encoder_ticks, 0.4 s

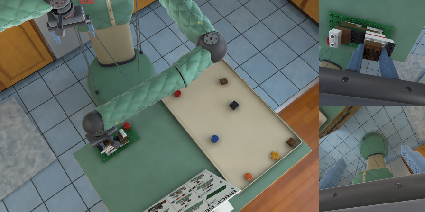R joints 116 40 -75 125 -56 103 -89, 490 -83 449, 0 0 -100, 0 -100 0, 110. L joints 95 19 -96 93 94 -86 96, 779 -80 126, 0 1 -100, 39 -92 -1, 31. Torso joints 658. Camera 1204 79 1335, -40 7 -91, 22 97 -3
3368,2506,1192,3470,1416,3217,1038,110,3134,2268,956,3108,3121,1073,3143,31,658

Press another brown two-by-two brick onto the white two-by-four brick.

3368,2506,1192,3470,1416,3217,1038,110,3131,2270,954,3108,3118,1075,3142,0,658
